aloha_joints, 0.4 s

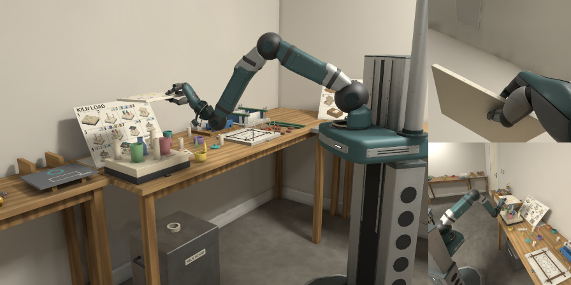R joints 29 52 98 -98 0, 687 -326 1142, 88 -48 2, -1 1 100, 6, tips 15 22 124, 19 41 122, 6 46 64. Torso joints 650. Base. Camera 753 1211 1326, -16 -95 -25, -99 17 -3
[0.501, 0.899, 1.713, -1.705, -0.003, 0.07, 0.015, 0.022, 0.124, 0.019, 0.041, 0.122, 0.006, 0.046, 0.064, 0.650, 0.000, 0.000, 0.000]

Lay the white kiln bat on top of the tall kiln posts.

[0.501, 0.953, 1.664, -1.725, -0.002, 0.00, 0.021, 0.058, 0.111, 0.023, 0.023, 0.110, 0.006, 0.045, 0.063, 0.650, 0.000, 0.000, 0.000]
